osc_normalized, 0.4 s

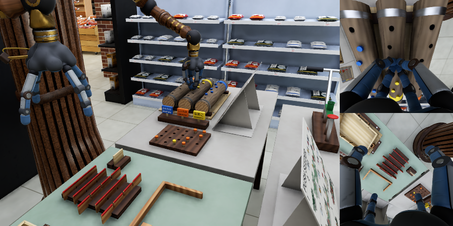R 473 -423 339, 0 0 -100, 0 100 0, 195, tips 0 -110 179, 109 0 179, 0 109 179, -109 0 179. L 490 483 123, 0 0 -100, -68 -73 0, 2, tips 0 13 181, 12 2 180, 2 -9 183, -8 1 182. Base. Camera 1100 -883 621, -45 79 -41, 87 48 -2

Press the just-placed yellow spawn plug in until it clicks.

[0.006, 0.007, 0.000, 0.000, 0.000, 0.000, -1.00, 0.000, 0.000, 0.000, 0.000, 0.000, 0.000, 0.000, 0.000, 0.000, 0.000, 0.000, 0.000, 0.031, -0.080, 0.170, 0.000, 0.000, 0.000, 0.97, 0.000, 0.093, 0.018, 0.097, -0.004, 0.024, 0.001, -0.126, 0.022, -0.127, 0.002, 0.027, 0.000, 0.000, 0.000]
